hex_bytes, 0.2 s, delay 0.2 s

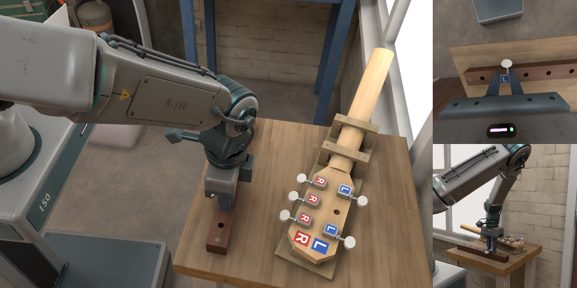R 1 546 371, -1 100 0, 23 0 97, 22. Camera 588, -2 73 68, 100 3 0

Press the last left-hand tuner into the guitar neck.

7EE8046A28017FD8E0FFF
